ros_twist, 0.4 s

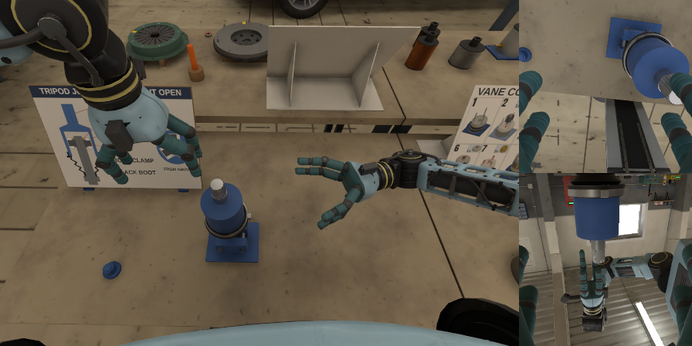R 358 -136 230, -17 98 0, -98 -17 0, 112, tips 19 -66 131, 19 66 131, -19 66 131, -19 -66 131. L 355 132 358, 1 -1 -100, 3 -100 1, 95, tips 18 56 131, 19 -56 131, -19 -56 131, -19 56 131. Base. Head -4 56. Camera 124 -6 662, 55 -4 -83, -8 -100 0

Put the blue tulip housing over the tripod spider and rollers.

right_twist: {linear: {x: 0.000, y: 0.002, z: 0.000}, angular: {x: 0.00, y: 0.00, z: 0.00}}
right_gripper: {position: 0.112}
right_thumb: {thumb_x: 0.000, thumb_y: 0.000, thumb_z: 0.000}
right_index: {index_x: 0.000, index_y: 0.000, index_z: 0.000}
right_middle: {middle_x: 0.000, middle_y: 0.000, middle_z: 0.000}
right_ring: {ring_x: 0.000, ring_y: 0.000, ring_z: 0.000}
left_twist: {linear: {x: 0.041, y: 0.204, z: 0.017}, angular: {x: 0.00, y: -0.01, z: 0.00}}
left_gripper: {position: 0.095}
left_thumb: {thumb_x: 0.000, thumb_y: 0.000, thumb_z: 0.000}
left_index: {index_x: 0.000, index_y: 0.000, index_z: 0.000}
left_middle: {middle_x: 0.000, middle_y: 0.000, middle_z: 0.000}
left_ring: {ring_x: 0.000, ring_y: 0.000, ring_z: 0.000}
cmd_vel: {linear: {x: 0.000, y: 0.000}, angular: {z: 0.000}}
head: {pan: 0.00, tilt: 0.00}
